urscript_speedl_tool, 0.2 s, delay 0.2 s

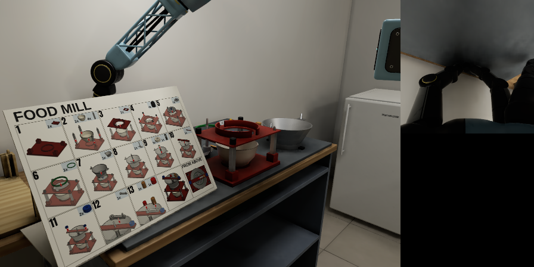R -375 355 977, -30 95 6, -33 -4 -94, 15, tips 0 -21 176, 30 125 157, 0 17 179, -30 124 157. Base. Camera 393, 0 29 96, 100 0 0

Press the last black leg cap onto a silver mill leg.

speedl(in_tool([0.000, 0.000, 0.000, 0.00, 0.00, 0.00]), a=5)
rq_move(255)
set_thumb([0.000, -0.019, 0.007])
set_index([0.000, -0.017, 0.016])
set_middle([0.000, 0.029, 0.010])
set_ring([0.000, -0.017, 0.012])
set_base([0.000, 0.000, 0.00])
